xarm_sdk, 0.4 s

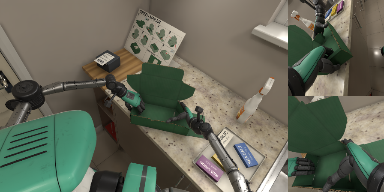R 507 -289 967, 15 90 -40, 95 -24 -20, 96, tips 21 -37 106, 21 130 107, 4 130 108, -12 131 105, -31 125 83. L 494 -96 941, 12 -2 -99, 6 100 -1, 27, tips 15 -38 125, 21 -81 126, 4 -79 126, -12 -76 122, -27 -70 110. Base. Camera -49 -207 1708, 65 7 -76, 17 -98 5
right.set_servo_cartesian([506.9, -288.6, 966.8, -153.7, -63.4, 51.8])
right.set_gripper_position(850)
right.move_thumb(21.0, -37.2, 105.7)
right.move_index(21.1, 129.9, 106.7)
right.move_middle(4.1, 130.4, 107.9)
right.move_ring(-12.3, 130.8, 104.5)
right.move_little(-30.7, 125.0, 83.1)
left.set_servo_cartesian([493.8, -96.0, 940.9, -179.4, 6.9, 176.4])
left.set_gripper_position(241)
left.move_thumb(15.4, -38.0, 125.0)
left.move_index(21.1, -81.3, 125.8)
left.move_middle(4.0, -79.2, 125.7)
left.move_ring(-12.5, -75.6, 122.2)
left.move_little(-27.4, -69.6, 109.6)
base.move(0.0, 0.0, 0.0)

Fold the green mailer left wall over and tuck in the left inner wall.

right.set_servo_cartesian([507.6, -286.9, 960.2, -158.2, -64.2, 55.9])
right.move_thumb(0.8, -29.4, 110.4)
right.move_index(21.0, 129.4, 107.3)
right.move_middle(3.5, 129.3, 108.3)
right.move_ring(-12.8, 130.6, 105.1)
right.move_little(-30.6, 125.7, 83.6)
left.set_servo_cartesian([492.4, -97.5, 935.9, -180.2, 0.6, 177.1])
left.set_gripper_position(0)
left.move_thumb(18.3, -67.7, 110.3)
left.move_index(20.6, -64.1, 122.6)
left.move_middle(4.0, -69.2, 123.1)
left.move_ring(-12.5, -70.8, 120.7)
left.move_little(-27.4, -75.6, 109.6)
base.move(0.0, 0.1, 0.0)
